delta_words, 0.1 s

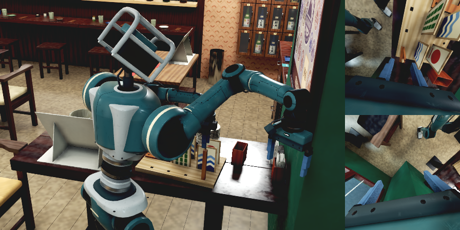R 363 598 980, 0 100 0, -63 0 78, 110. L 176 829 1525, 0 100 0, 35 0 94, 44. Base. Camera 1800, 1 41 91, 100 -3 0

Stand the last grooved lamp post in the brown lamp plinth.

R right 0 L left 1 down 12 away 1 tipright 1 B500500500
